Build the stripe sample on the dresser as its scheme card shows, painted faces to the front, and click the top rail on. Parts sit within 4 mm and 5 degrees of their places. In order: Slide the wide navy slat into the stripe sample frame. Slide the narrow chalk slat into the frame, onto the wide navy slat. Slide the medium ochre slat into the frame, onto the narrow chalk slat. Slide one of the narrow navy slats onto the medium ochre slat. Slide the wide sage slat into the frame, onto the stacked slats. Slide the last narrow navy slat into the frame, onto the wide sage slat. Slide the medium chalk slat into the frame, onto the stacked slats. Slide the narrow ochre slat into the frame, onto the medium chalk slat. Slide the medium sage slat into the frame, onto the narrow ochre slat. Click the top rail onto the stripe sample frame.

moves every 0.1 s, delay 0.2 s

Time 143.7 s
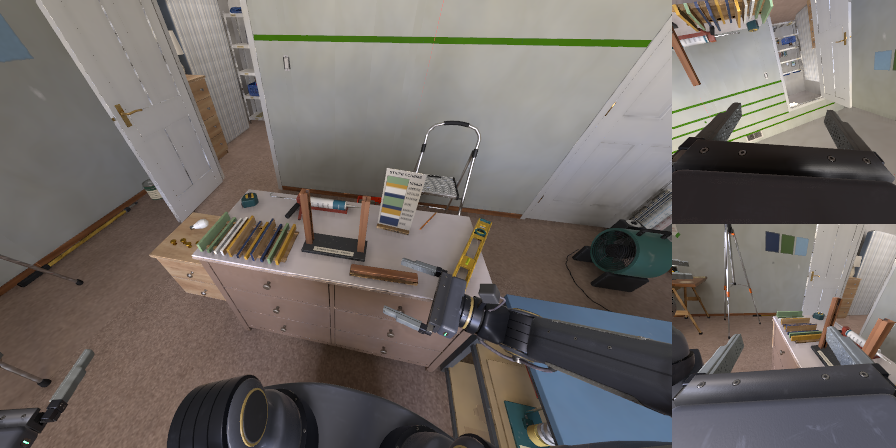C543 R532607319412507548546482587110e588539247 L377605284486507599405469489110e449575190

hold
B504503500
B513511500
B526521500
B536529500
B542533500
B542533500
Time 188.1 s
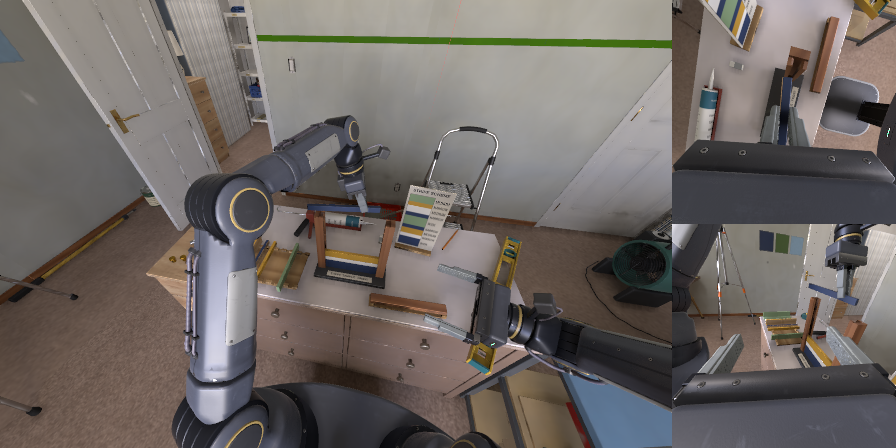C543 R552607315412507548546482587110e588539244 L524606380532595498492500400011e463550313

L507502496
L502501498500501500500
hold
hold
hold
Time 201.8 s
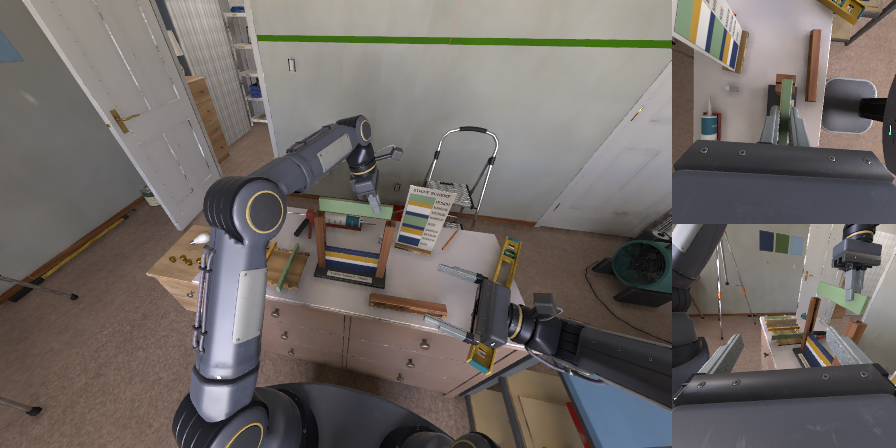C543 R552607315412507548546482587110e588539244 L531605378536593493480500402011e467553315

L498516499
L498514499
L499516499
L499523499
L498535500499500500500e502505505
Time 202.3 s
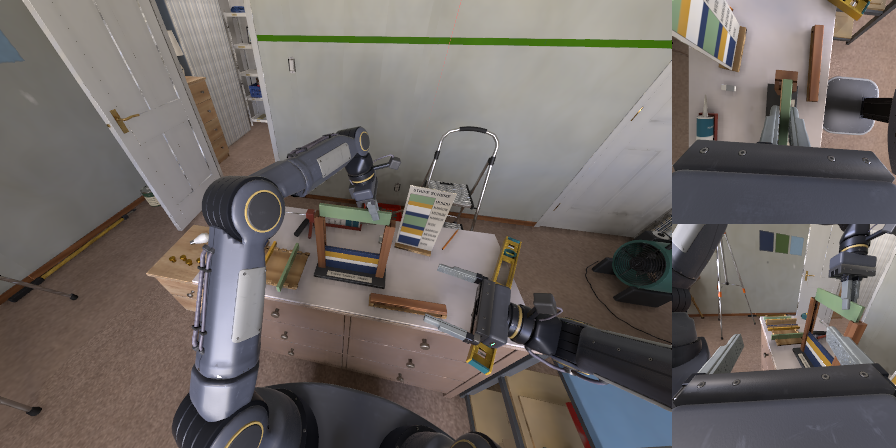C543 R552607315412507548546482587110e588539244 L531611377536593493480500402012e467553316

L497544501e502507508
L498551499e502510510
L499551499e501511511
L498544499e501512512
L498534500e502510510
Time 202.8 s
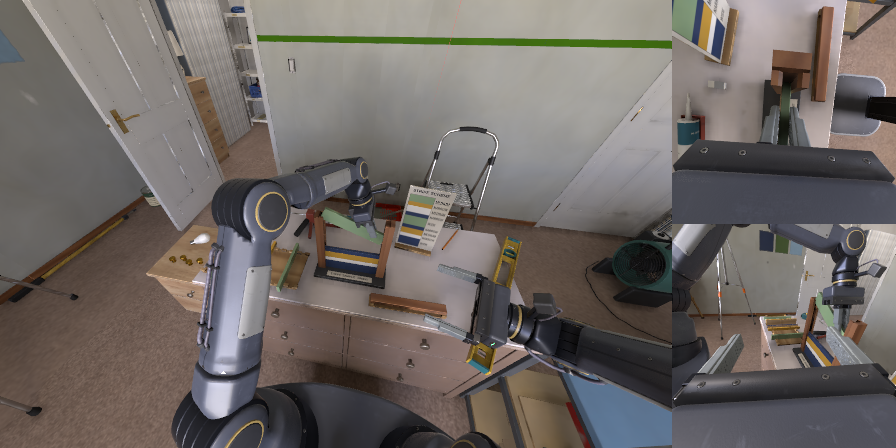C543 R552607315412507548546482587110e588539244 L531633377535593492480499402012e468555319

L498523500e502507507
L498515500500500499510
L498513499500500500508
L498513500
L499510500
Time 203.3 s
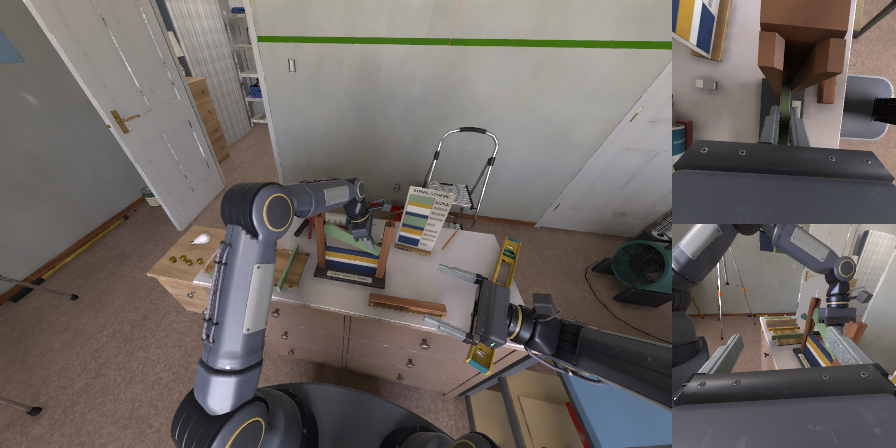C543 R552608315412507548546481587110e588539245 L531644378537593493480500402012e468560323

hold
hold
hold
hold
hold
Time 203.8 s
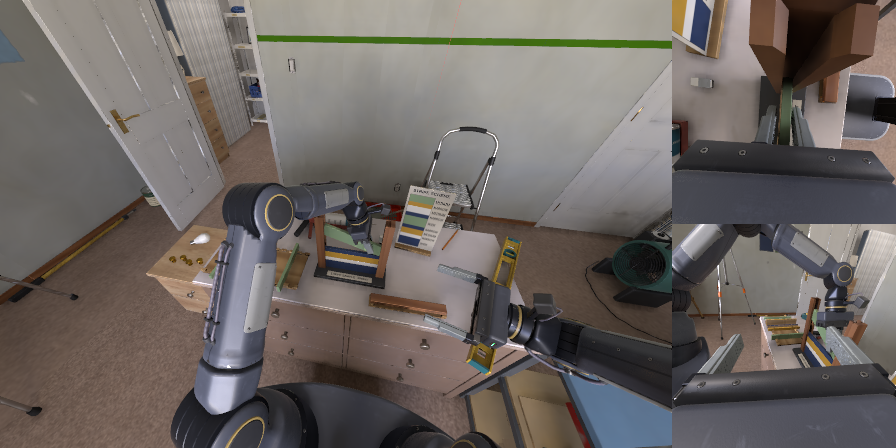C543 R552608315412507548546482587110e588539244 L531648378536593492480500402020e469561324

L499490499
L499479499
L499465499
L499455499
L499444499
L498438499500499500500
L493441500500497501500
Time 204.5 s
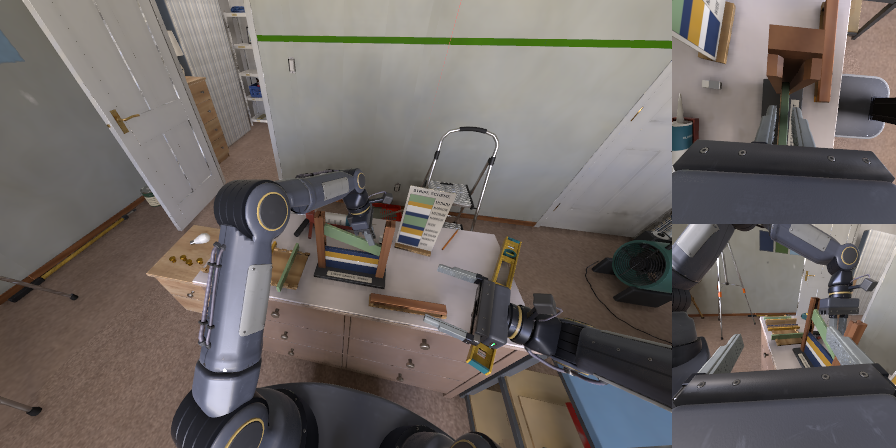C543 R552608315412507548546482587110e588539244 L531635378536593493480500402020e467557320

L484447503500494501500
L467463507499489500500
L451480510499483500500
L441492512500479500500
L439497513500478501500
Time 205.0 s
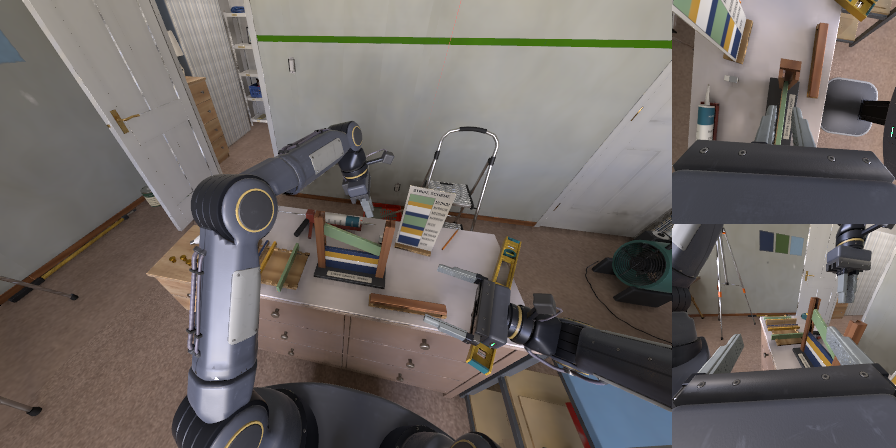C543 R552608315412507548546482587110e588539244 L524607379536593496489500401020e463551314

L435500513499477501500e478492485
L435501514499477501500
L436503513500477501500
L436507513500476501500
L437515512500476501500
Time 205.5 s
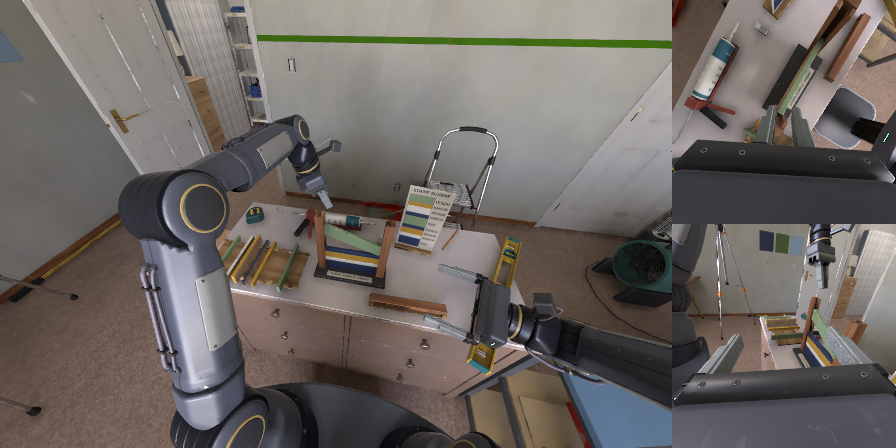C543 R552607315412507548546482587110e588539244 L492605386534593509529499404020e450545306

L440521512500476501500
L443528512500477501500
L448535511500478501500
L452544509500478501500
L459547507500480501500
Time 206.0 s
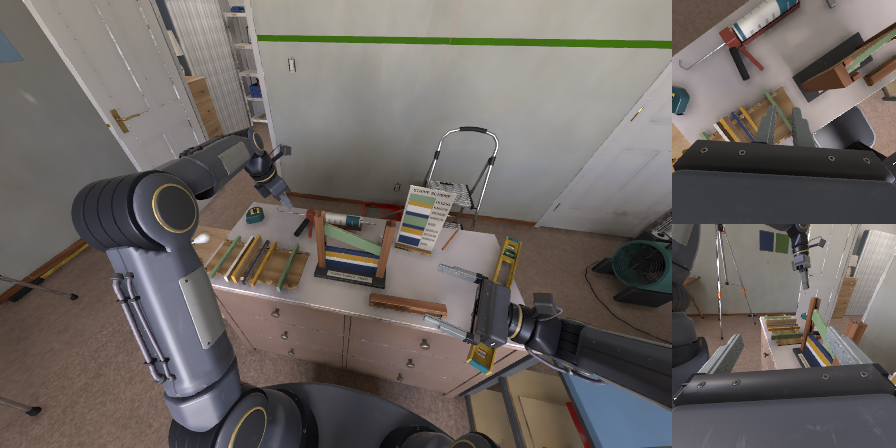C543 R552607315412507548546482587110e588539244 L459614393526594522567499426020e442545303

L464550506500482501500
L467553506500483501500
L468556506500483501500e501518525
L471553505500484501500
L475547504500486500500
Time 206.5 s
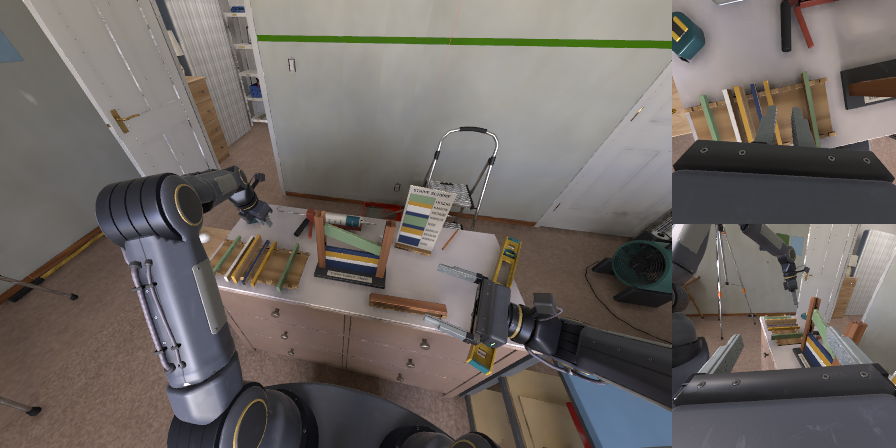C543 R552607315412507548546482587110e588539244 L437640398515594529589500455020e439550311

L478539503500488500500
L484528502500491501500
L490518501500494501500
L495508500501497500500
hold
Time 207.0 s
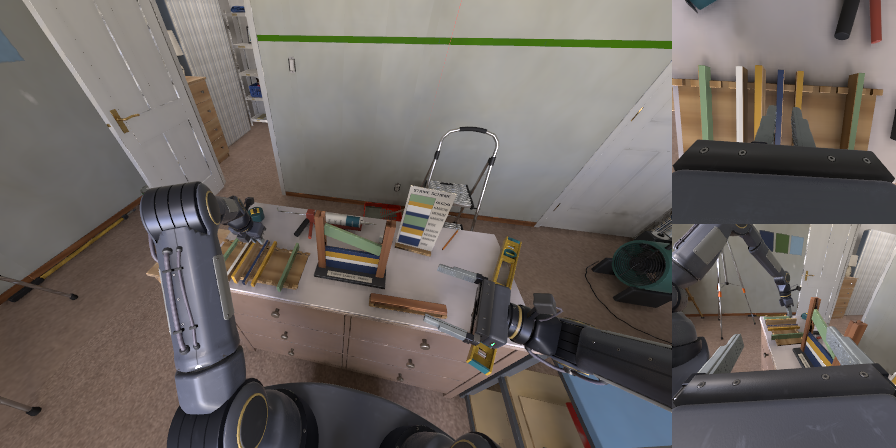C543 R552607315412507548546482587110e588539244 L424664400507595531598500478020e438561322

hold
hold
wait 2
L501499499
L502499499
hold
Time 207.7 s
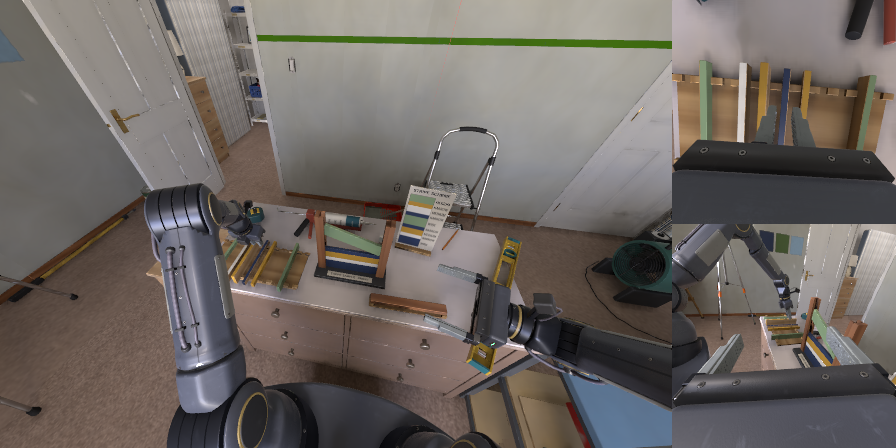C543 R552607315412507548546482587110e588539244 L423667401506595532598500481020e437562323

hold
hold
L504494494499498500508
L509488487499495500500
L516479479499491499500
L520473473498488498500
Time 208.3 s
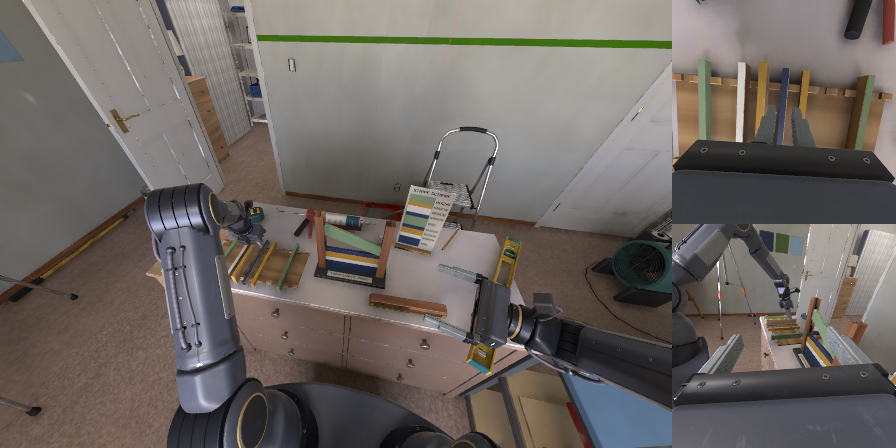C543 R552607315412507548546482587110e588539244 L424666400506595532598500481020e438561323

L525468467498485498500
L528465463497483499500
L529463461497482499500
L529463460497482498500
L530463460497482498500e519478454
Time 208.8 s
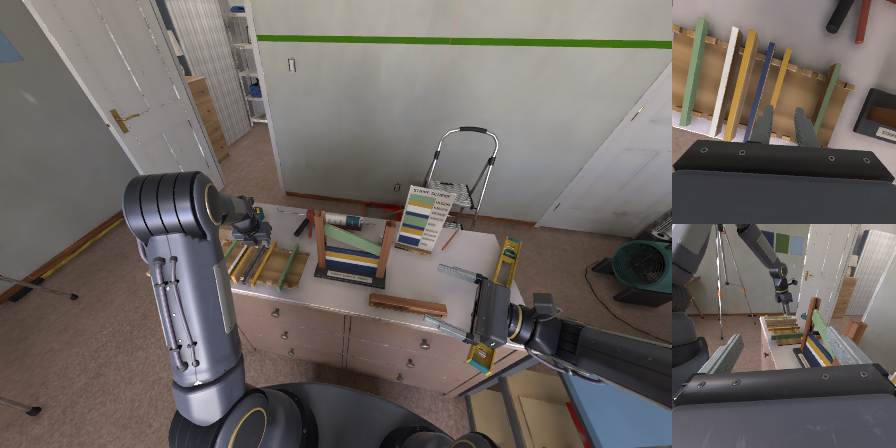C543 R552607315412507548546482587110e588539244 L435652385501596530600497505028e449547308

L530464462496482498500e517483456
L535464466496480498500
L540467471496478498500
L545471480496476498500
L550476490496475498500
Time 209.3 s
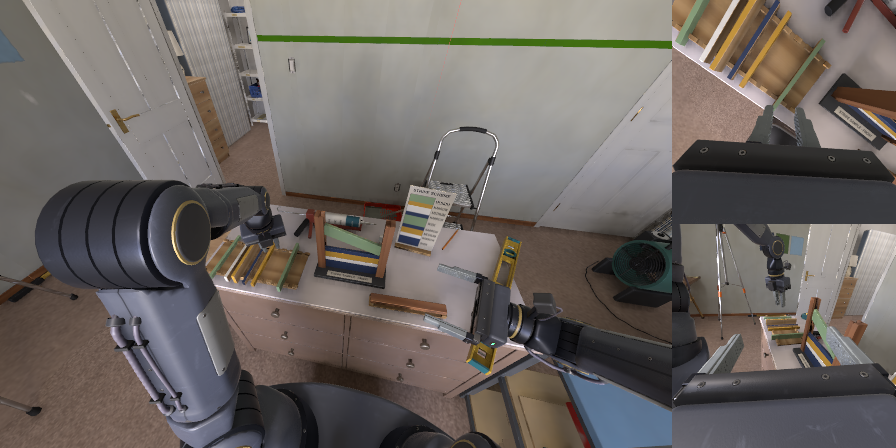C543 R552607315412507548546482587110e588539244 L452632366496597524592495538028e458536284

L554483502496475498500
L556490511496475497500
L554496519496476497500
L554499524496477497500
L551502526496479497500
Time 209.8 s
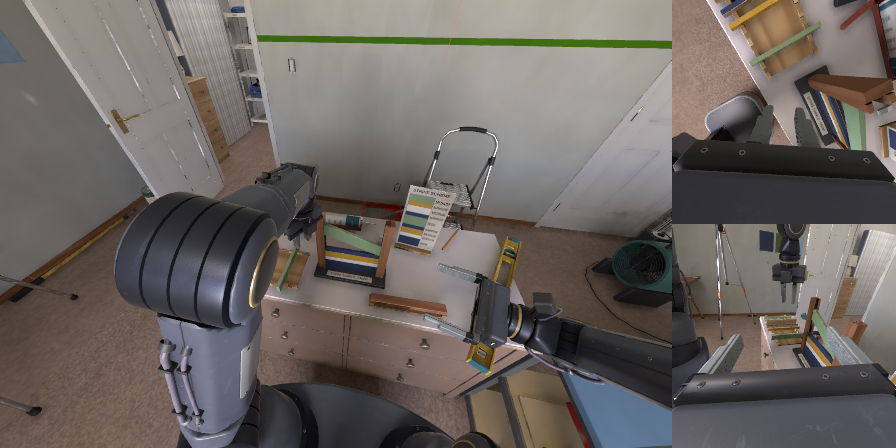C543 R552607315412507548546482587110e588539244 L479621363491599514566496575028e478538281

L551502527497479497500
L545502524498481498500
L537501520498484498500
L525501514499489498500
L516501509499493498500
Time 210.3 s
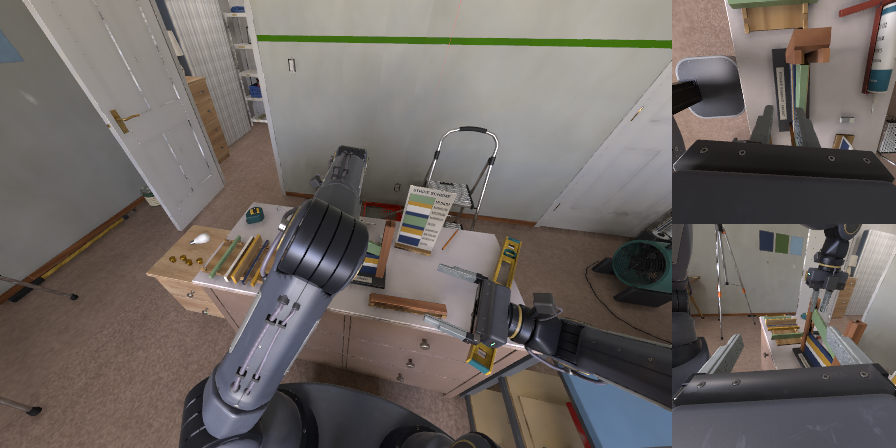C543 R552607315412507548546482587110e588539244 L506622376491600504531499595028e498553298

L507499503500497499500
hold
L499499499
hold
hold
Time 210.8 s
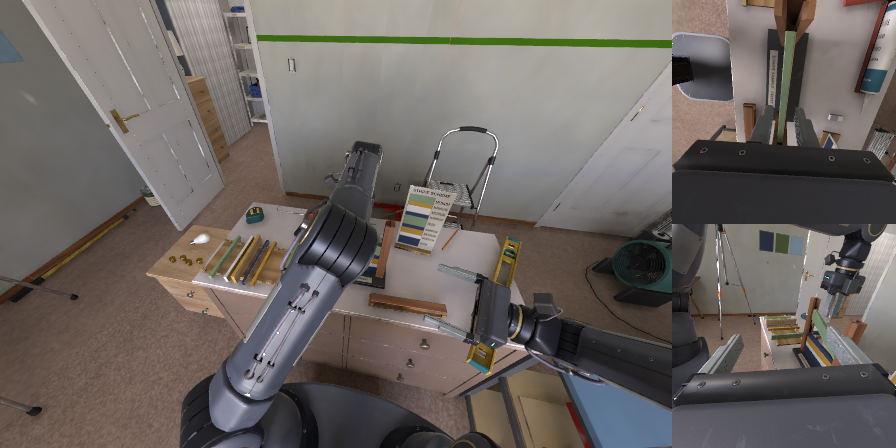C543 R552607315412507548546482587110e588539244 L515623381492600501520501598028e501559304

hold
L498499500
L497499500
hold
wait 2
L498507499
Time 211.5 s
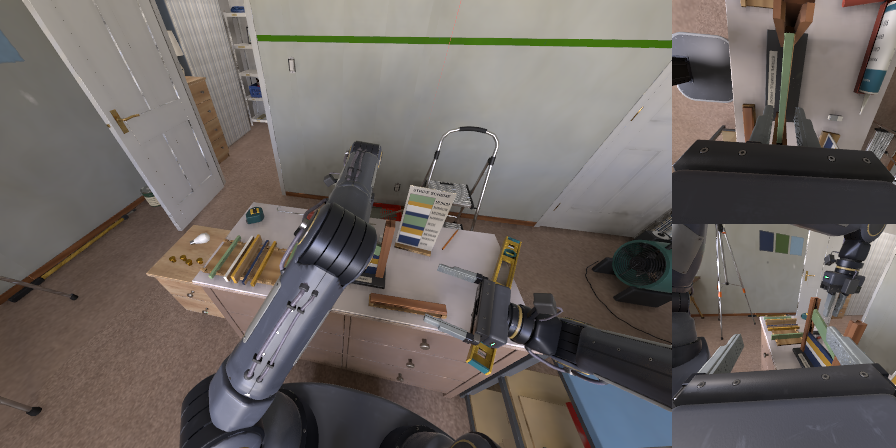C543 R552607315412507548546482587110e588539244 L514623381493600501520501598028e501559304

L498516499
L497523499e507506500
L497527499
L497527500501499500500
L497524500
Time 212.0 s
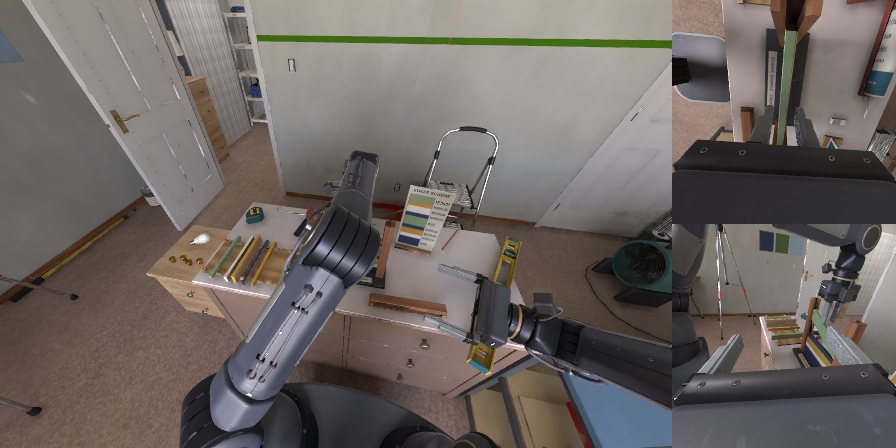C543 R552607315412507548546482587110e588539244 L513630381493600501520501598028e502560304

L497519499
L497514499
L498507500
hold
L499500499
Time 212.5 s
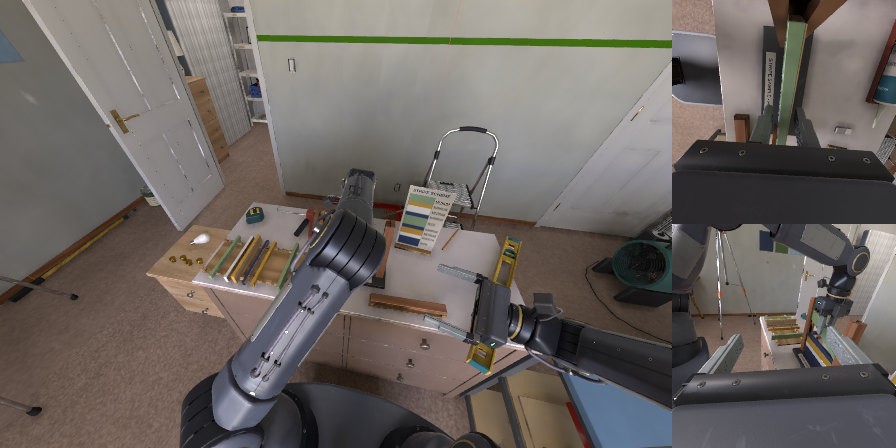C543 R552607315412507548546482587110e588539244 L512641381492600502519500598028e504563305

L499499499500500500473
L499499499
hold
hold
hold
hold
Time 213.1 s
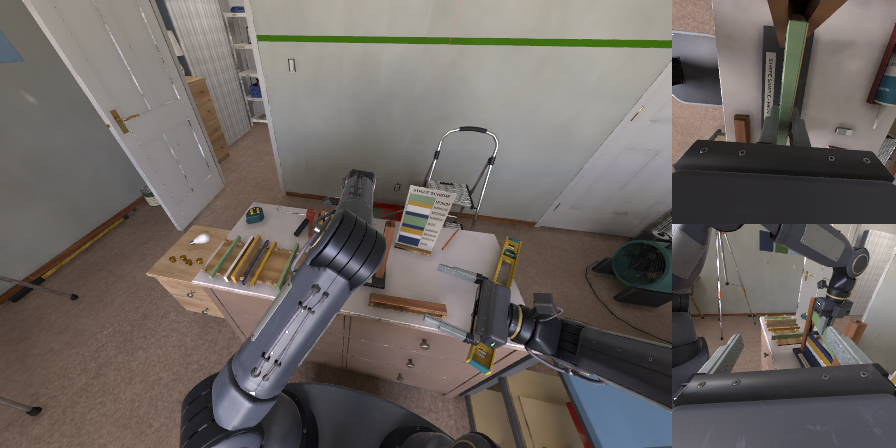C543 R552607315412507548546482587110e588539244 L512641381492600501519500598012e504563306

hold
L499496499501500502500
L499493499501500504500
L499489499501500506500
L499484499502500507500
L500479499502500507500
L499481499501500505500
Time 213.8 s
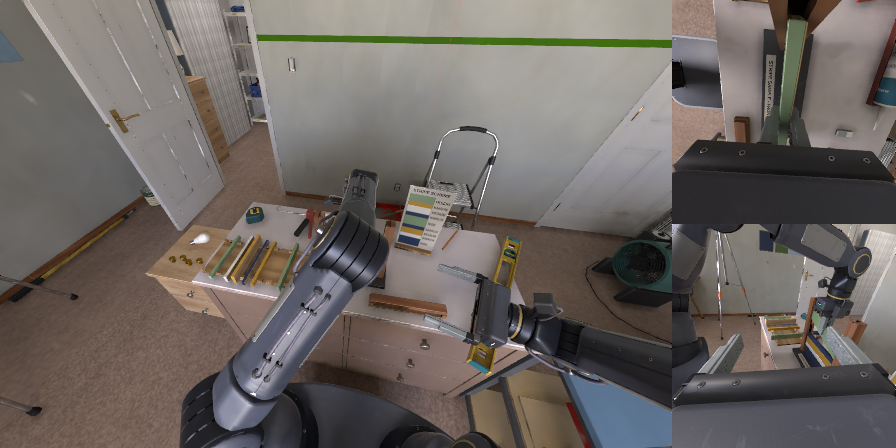C543 R552607314412507548546482587110e588539243 L512641381490599502519500598012e506564304

L499476500
L498468499
L498465499500500500500
L499465499
L499465499
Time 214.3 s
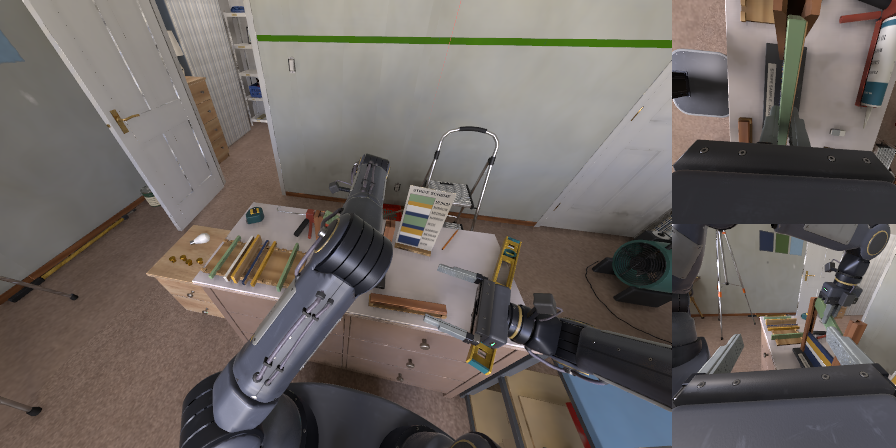C543 R552607315412507548546482587110e588539244 L512628381481598504519500598012e506562303

L498466499
L499473499499500497500
L499481499499500494500
L499490499498500490500e490495503
L500496499498500487500
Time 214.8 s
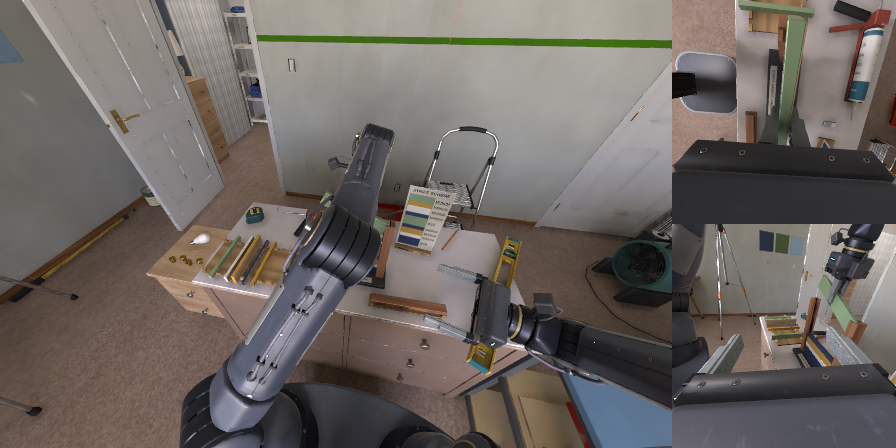C543 R552607315412507548546482587110e588539244 L512611381481598504519500598012e501559304

L500499499497500485500
L500498499496500483500
L500498499496500482500
L500498499497500484500
L500497499498500488500
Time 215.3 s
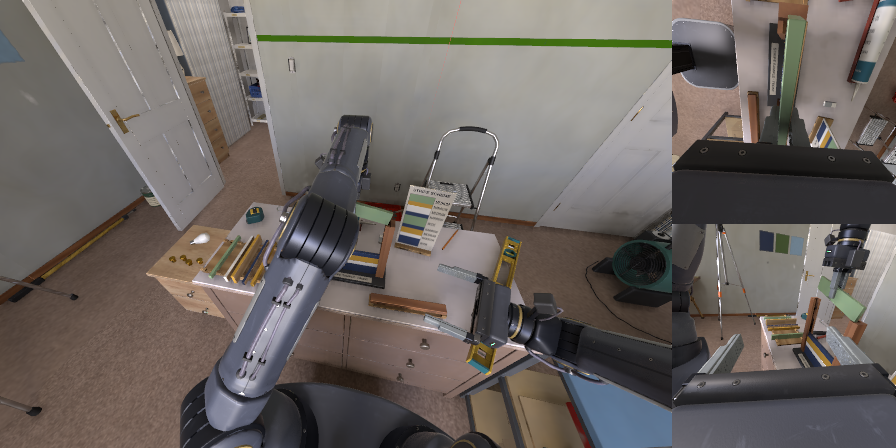C543 R552607315412507548546482587110e587539244 L513608381506600499519500598012e493555305

L500498499499500492500
L499499499499500496500
L499499499500500498500
hold
hold
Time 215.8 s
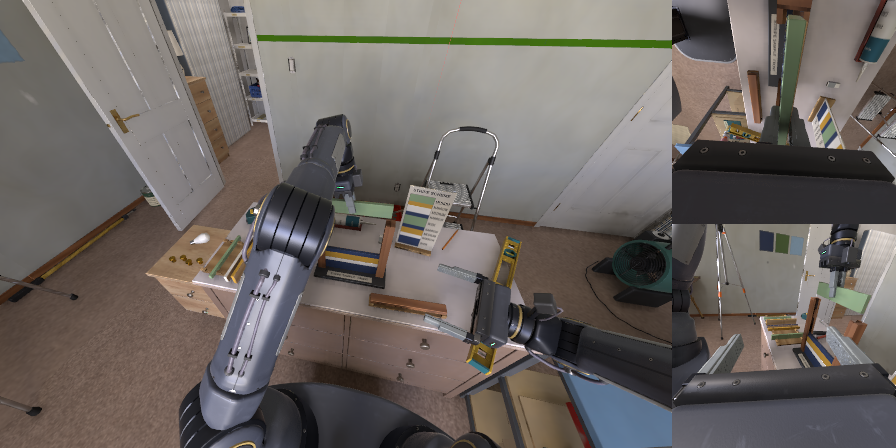C543 R552607315412507548546482587110e588539244 L513607381525597495520500598012e487552307

L498503498500500502500
L498507498500500503500
L498509499
L499510499500500501500
L499510499
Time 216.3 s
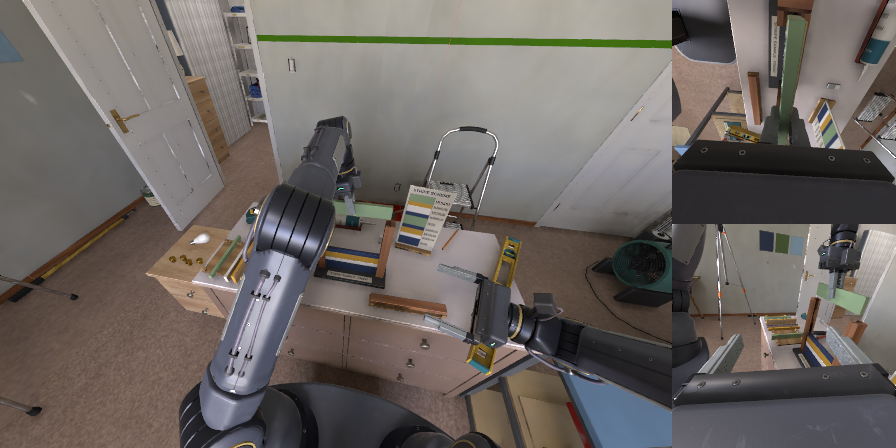C543 R552607315412507548546482587110e588539244 L513609381523597495520500598012e487552306

L499510498
L499509499
L499508499
L499505499
hold
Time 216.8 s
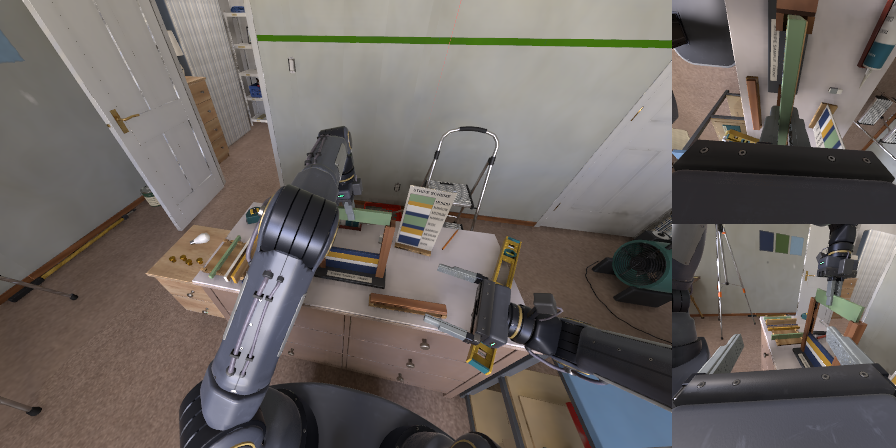C543 R552607315412507548546482587110e588539244 L513614381522597495520500598012e488553306

hold
hold
hold
L499507499
L499516499
L499525499
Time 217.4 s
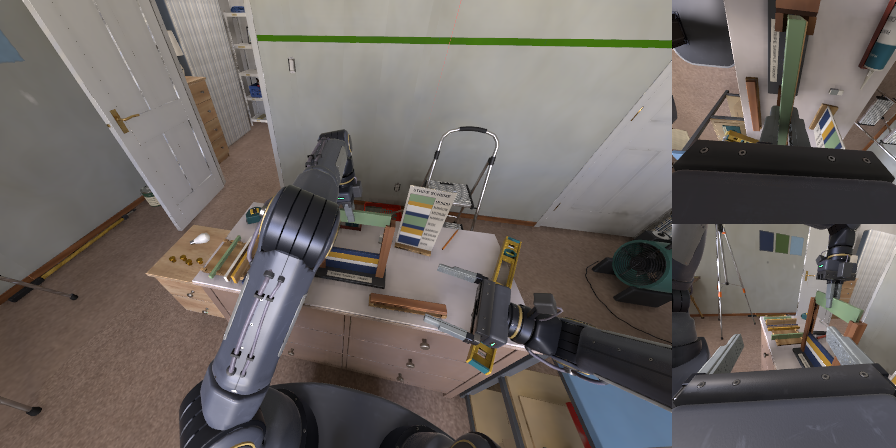C543 R552607315412507548546482587110e588539244 L513616381522597495520500598012e489553306

L499530499501500500500
L499533499e509507503
L499534499e510509505
L498534500
L498532499
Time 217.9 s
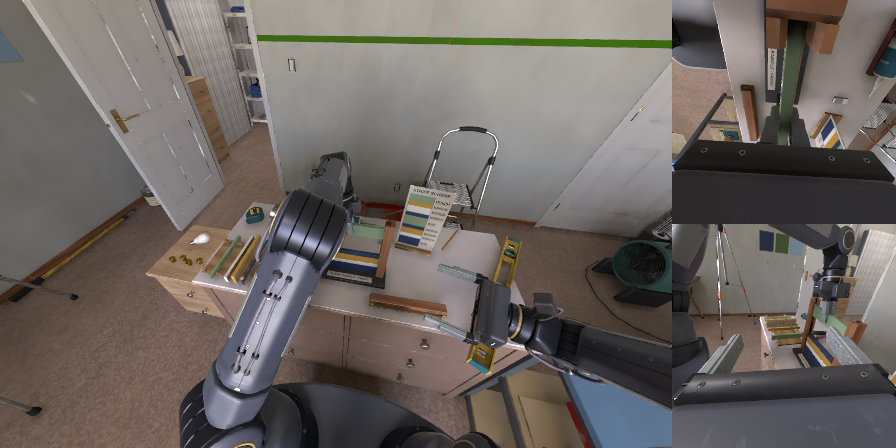C543 R552607315412507548546482587110e588539244 L513632381522597496520500598012e491555307

L499530499
L499525499
L498519499
L499512499501500500510
L499507499501500500508
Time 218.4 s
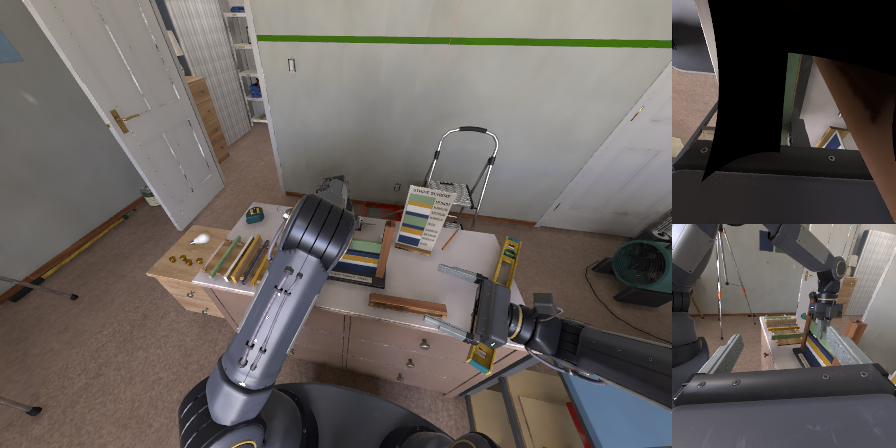C543 R552607315412507548546482587110e588539244 L513647381522597496519500598012e494560311

hold
L500500500500500500500
L500499500
L499499499
hold
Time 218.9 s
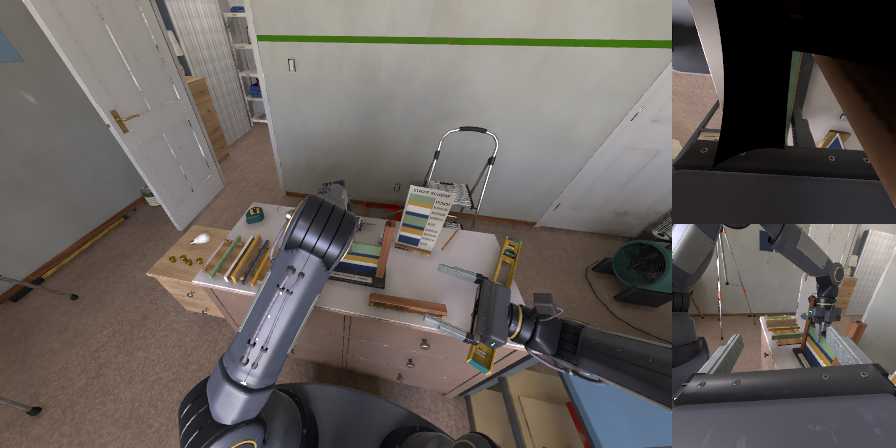C543 R552607315412507548546482587110e588539244 L513650381522597496520499598020e495561312

hold
hold
L499490499
L499478499
L499465499
L499454499
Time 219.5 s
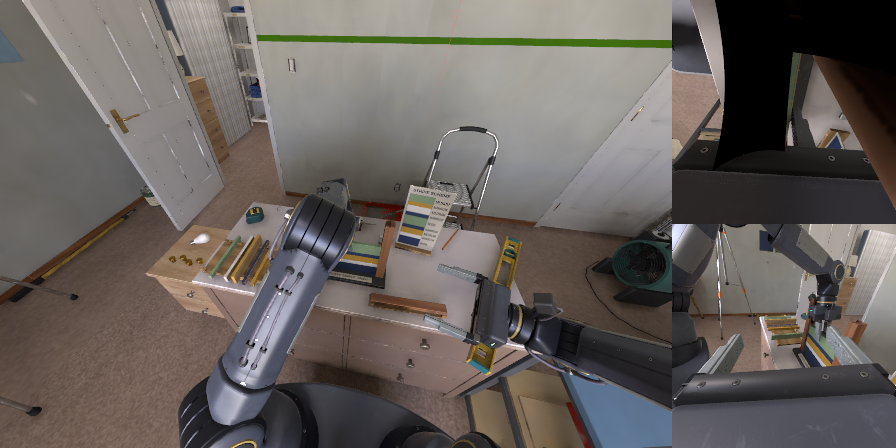C543 R552607315412507548546482587110e588539244 L513648381522597496520499598020e494560311

L499444499e494489490
L498437499500501500500
L495439500500503501500
L488442502501505501500
L473460505503510502500
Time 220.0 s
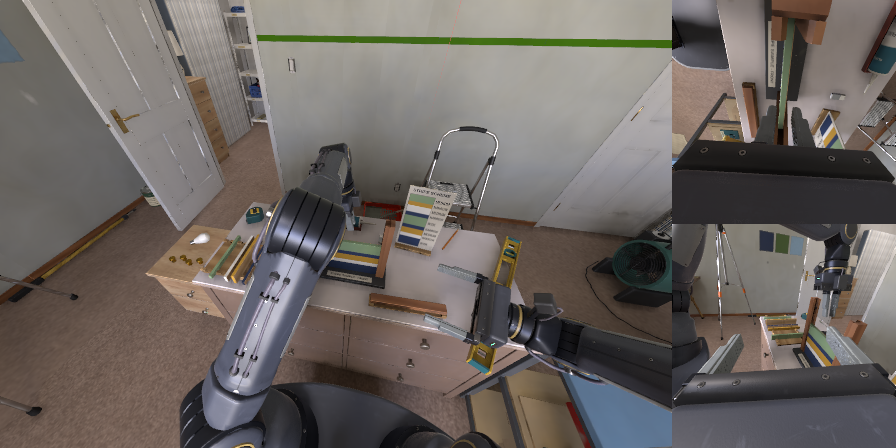C543 R552607315412507548546482587110e587539244 L513620381522598496521499598020e490554306

L459476507506517504500
L450490509507521505500
L445498510508523505500e482494502
L443505511508525505500
L444510511508525506500
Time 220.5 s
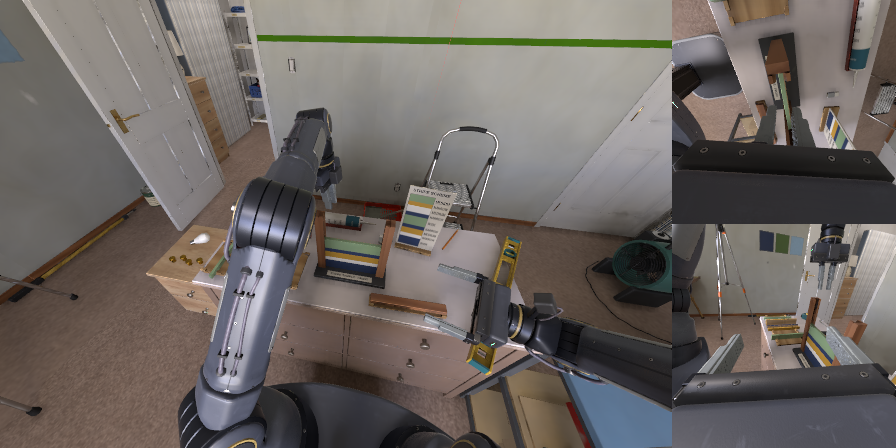C543 R552607315412507548546482587110e588539244 L494605385515599500546493588020e481549306

L445518511508525506500
L448525511509525506500
L449534510509525506500
L452539510508524505500
L455544510508523505500
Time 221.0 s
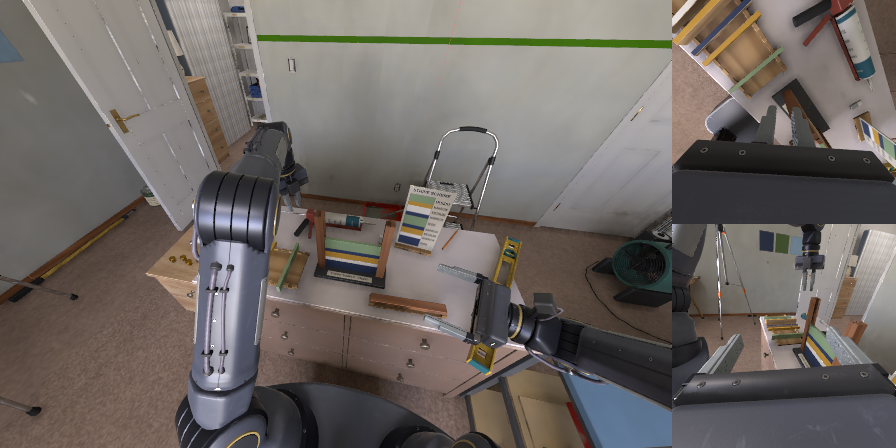C543 R552607315412507548546482587110e588539244 L468612390508599509579488560020e470547307

L457547509508522505500e483507513
L460549508508521505500
L462551508507521505500
L463551508507521505500
L464549507507520505500
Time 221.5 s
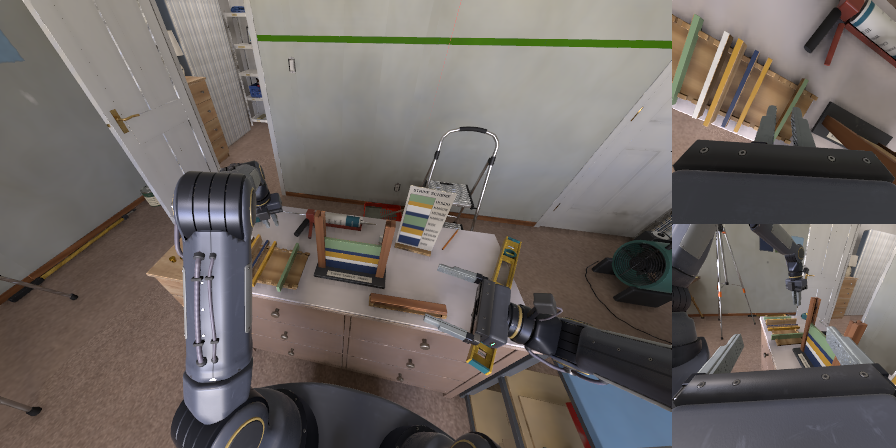C543 R552607315412507548546482587110e588539244 L442640396505597522598491517020e459550313

L467543506507518504500
L472537505506515503500
L480526504504511502500
L487517502503507502500
L494508501
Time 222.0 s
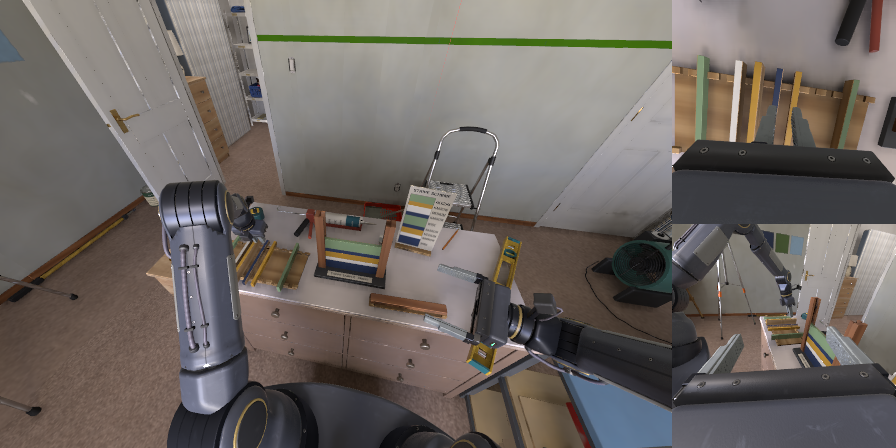C543 R552607315412507548546482587110e588539244 L425663400506595530599498485020e444559322

hold
L501498499500500500500
hold
L500500500
L500505502
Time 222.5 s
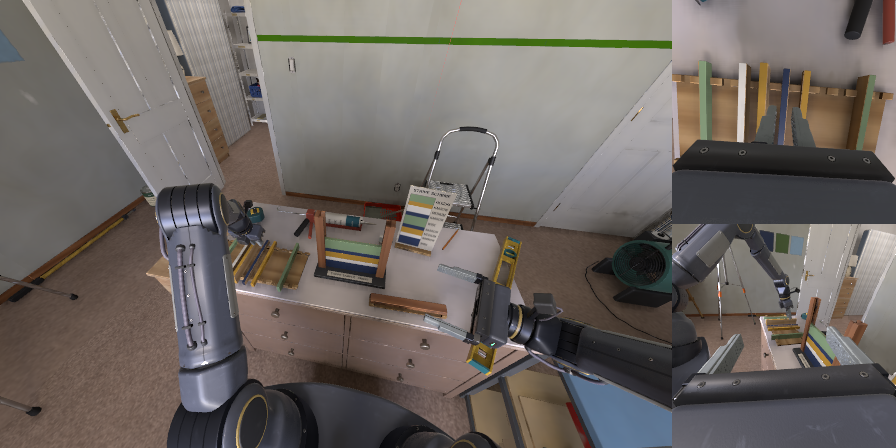C543 R552607315412507548546482587110e588539244 L423666401506595532598500480020e441562324

L501511503
L502517505500501500500
L502520506
L501521506
L501519506
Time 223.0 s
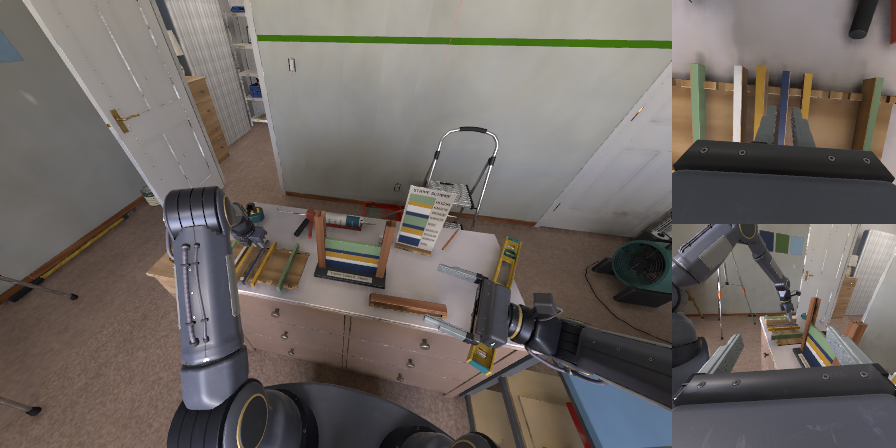C543 R552607315412507548546482587110e588539244 L424672403507595531598500479020e440565327

L501515505
L501511503500500500481
L501505501
hold
L500499500
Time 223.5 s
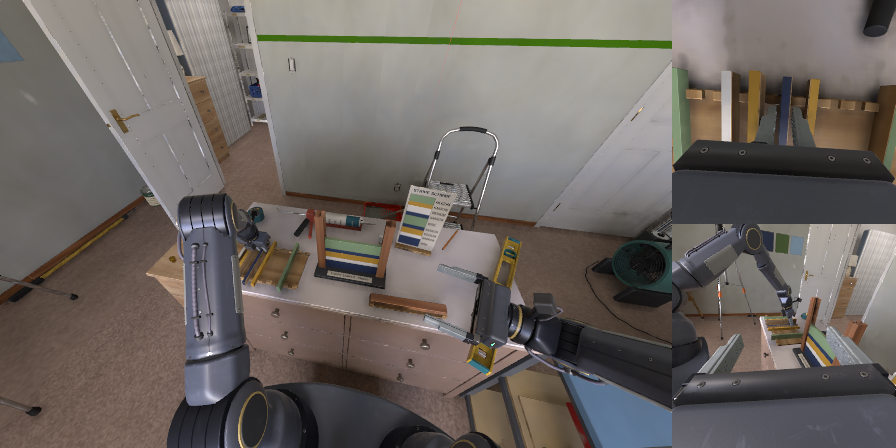C543 R552607315412507548546482587110e588539244 L424681405507595531598500479020e440572332

hold
hold
L500498499
L500489499
L500478499
L502464498500499500500e510481489
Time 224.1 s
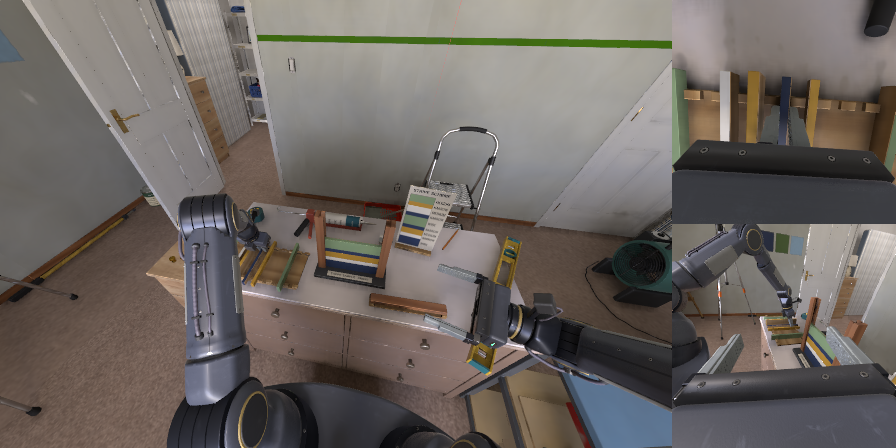C543 R552607315412507548546482587110e588539244 L424681406507595531598500479011e440573332

L505454497500497500500e515476485
L514445496500492500500
L523443493500486500500
L529443491500482500500
L531444490500481501500
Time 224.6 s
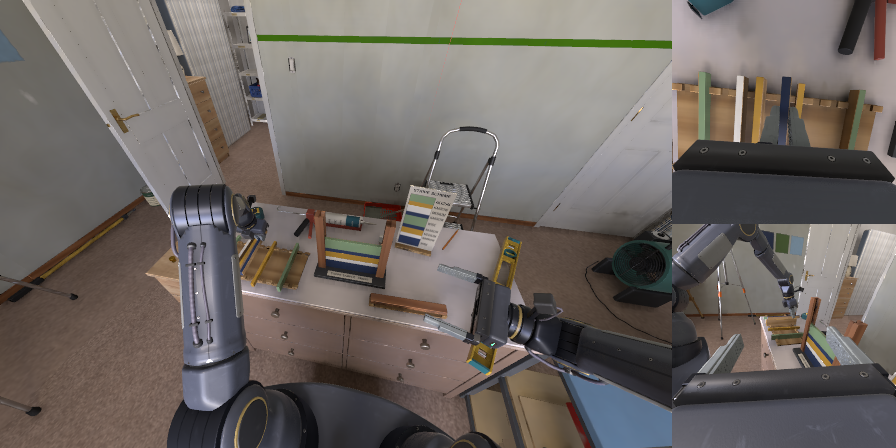C543 R552607314412507548546482587110e588539244 L427661405505595532599500485011e446561325

L533444490499480500500
L533444490499480500500
L532445491500480500500e534488477
L533446490500480500500e534492479
L538449489500478500500
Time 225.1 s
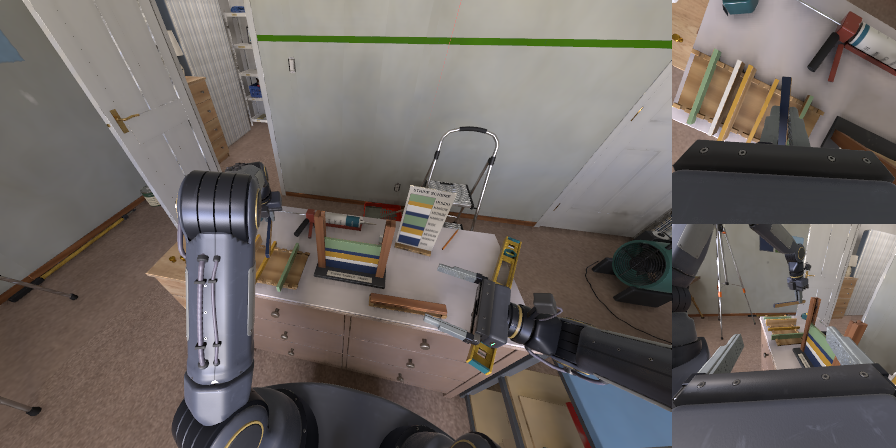C543 R552607315412507548546482587110e588539244 L443631400494595532598500520011e463548310

L540454488500475501500
L543465487500474501500
L543479486500474500500
L544491486500473499500
L545499486500472499500
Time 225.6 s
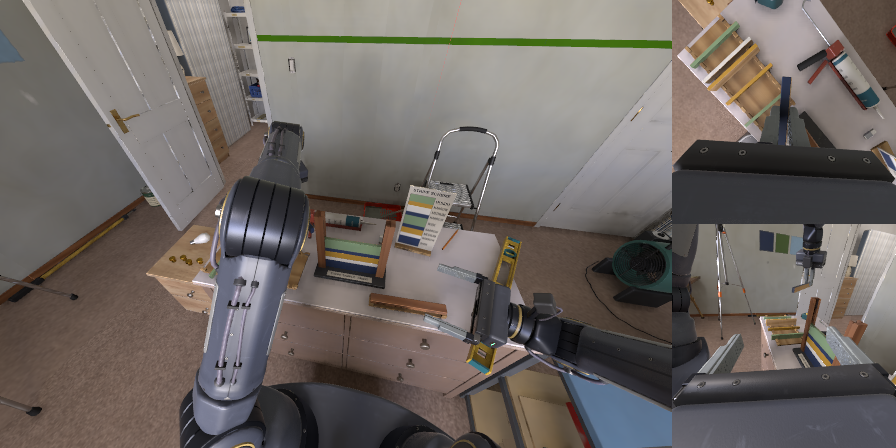C543 R552607315412507548546482587110e588539244 L461608395482594528584500555011e481546301

L543505486499473500500
L542508486500474500500
L539509486500477500500
L533507488500480499500
L524505491500485499500
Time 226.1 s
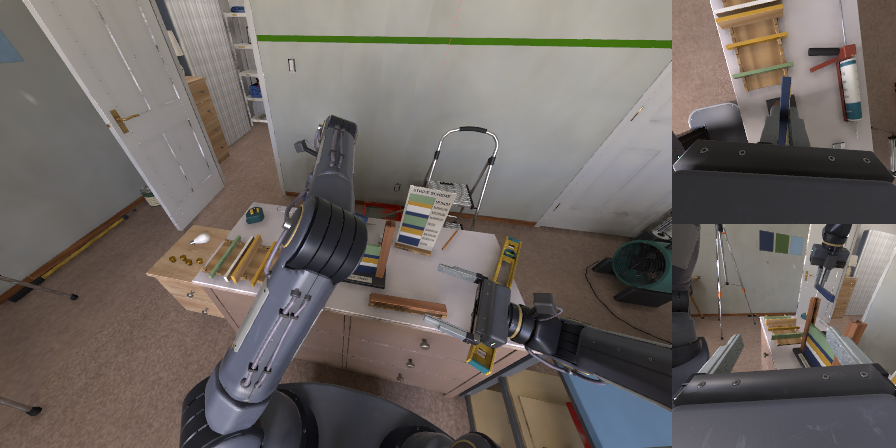C543 R552607315412507548546482587110e588539244 L487606388470594514543500590011e498555301

L514503494500490500500
L506501497e506507503
L501500499500499499500
hold
hold
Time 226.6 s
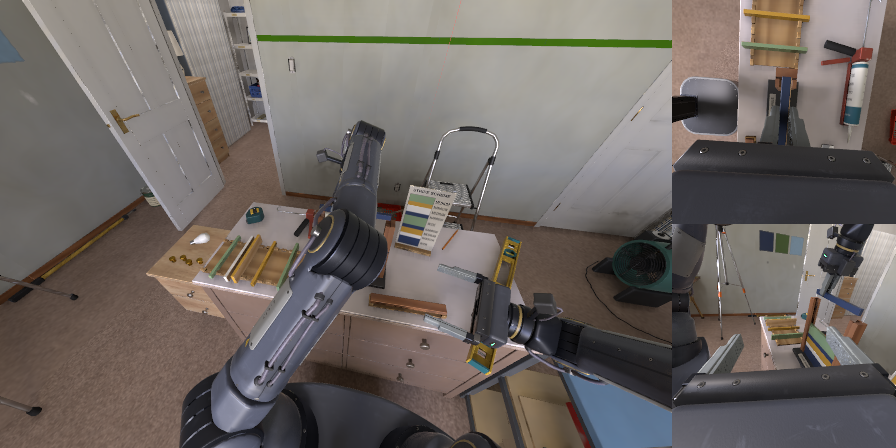C543 R552607315412507548546482587110e587539244 L499609384467594506520500598011e504561303

L498506499
L498513499500499499500
L499515499
L499513500
L499517499
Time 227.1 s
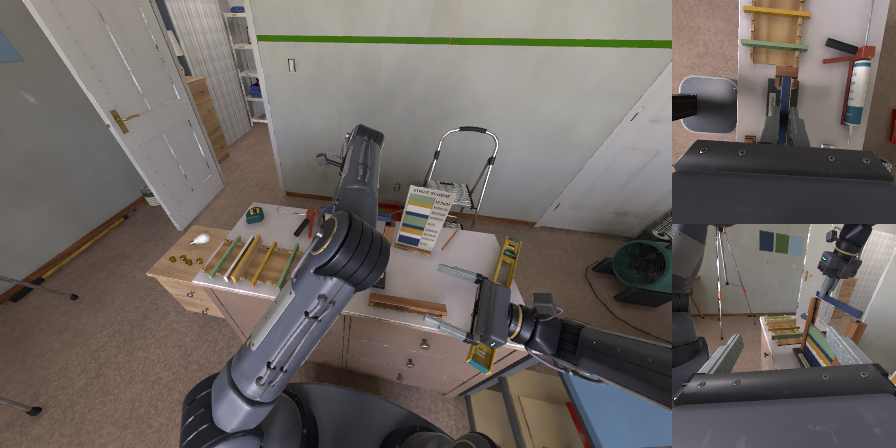C543 R552607315412507548546482587110e588539244 L499611384468595506520500598011e505562303

L498523499
L499534499
L499540500
L499539499
L499531499e509511501
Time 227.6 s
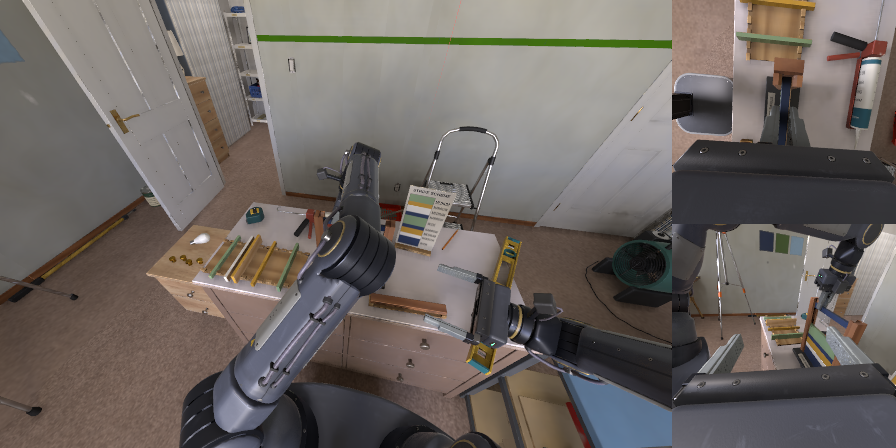C543 R552607315412507548546482587110e588539244 L499624384469595506520500598011e508564303

L499523499
L499515499501500500510
L499507499501500500508
L499502499
hold
